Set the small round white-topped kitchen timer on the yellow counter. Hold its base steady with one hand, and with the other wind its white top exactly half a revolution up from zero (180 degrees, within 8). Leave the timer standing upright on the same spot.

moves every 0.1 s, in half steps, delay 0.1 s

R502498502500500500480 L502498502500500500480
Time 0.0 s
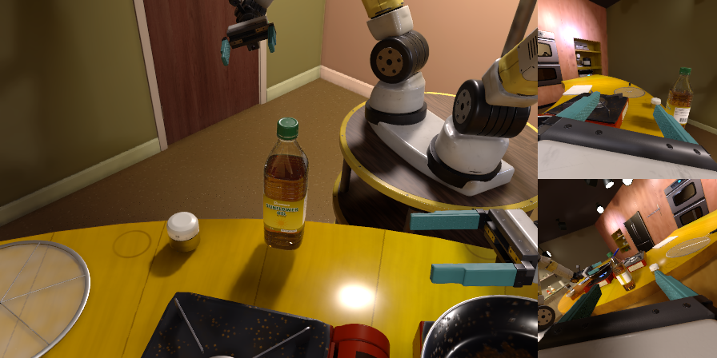C538 R487609514500507400404529502110e545539573 L551611357400507505507520598110e624538408

R499502492500504500500 L488502500502496498500
R492510477500508502500 L468506502505488495500
R485516460499512504500 L442506502508480490500
R479522449498516502500 L421506502510476488500
R477524441500518502500 L407506505512474488500
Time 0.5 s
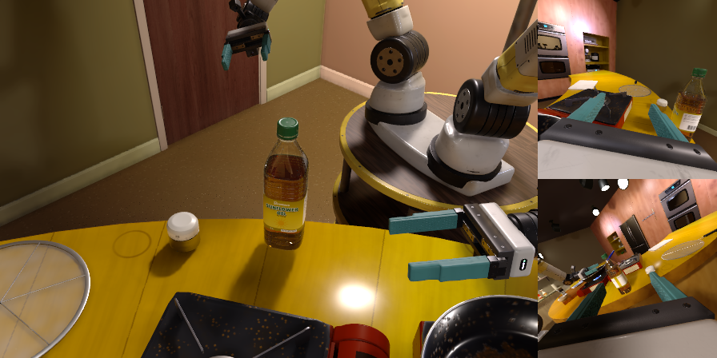C538 R483612506492506401404528510090e543539572 L539612357401513493495514599090e620534413

R477526439502518502500 L405502505514474487500
R479526439502518502500 L405498505516476487500
R479526439505516503500 L403494505518476487500
R479528439505514503500 L404490509520478488500
R481528438506514501500 L404490511521480490500
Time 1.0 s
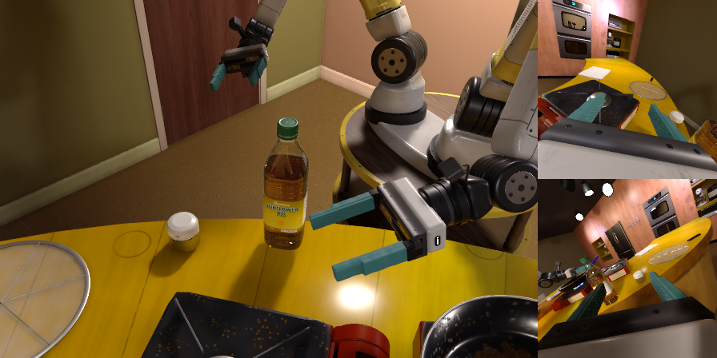C538 R476620489477509403406525525090e538540568 L512612358407527475475500597090e613530422

R483528438506512501500 L405490513523480490500
R483528440509510503500 L408490517525482489500
R483528440509510503500 L411492522525484489500
R485530438509510503500 L413498526526484489500
R487530439511508502500 L416502530528484489500
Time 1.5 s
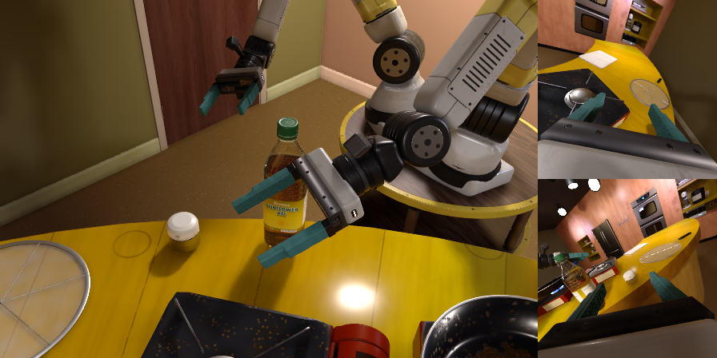C538 R471628471467515407409522536090e530543563 L486611364415543469459482589090e604530424

R487530439511506502500 L423506532528486487500
R489530439509506504500 L431514537528488485500
R489532439509506504500 L440520539527488483500
R489532439509504504500 L449526542527488481500
R491530439509504504500 L455532545527490481500e451530476
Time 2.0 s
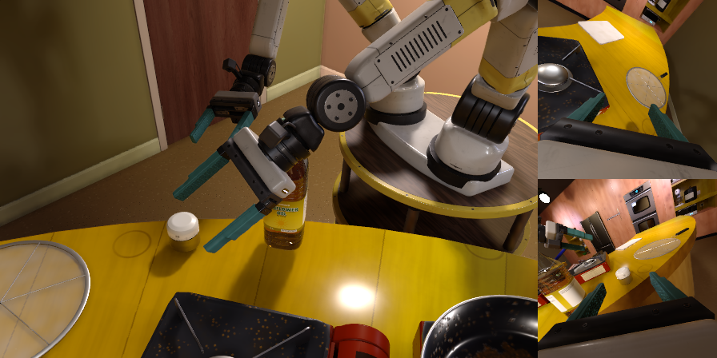C538 R467637454462522410410515541090e521548553 L468616374427563473444468576090e594536418

R493532438509504503500 L464536549526490477500
R493532438509504504500 L475538553526492475500
R493532440509504504500 L482538556524492473500
R497532440509504504500 L488538557521490472500
R497532440507504507500 L493538562519490468500e438538495
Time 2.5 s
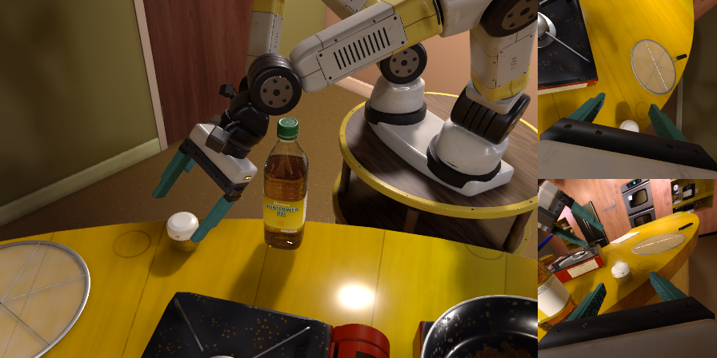C538 R464647437458527413411508545090e513554539 L460626388447583485430467563090e580543415

R499532439507506507500 L497536564517490469500e436540497
R500530443507506505500 L499534563513490469500e436538508
R503528451507504505500 L503528562509490472500
R501522461505504505500 L504522554508492476500
R503516471505504503500 L504516542505494483500
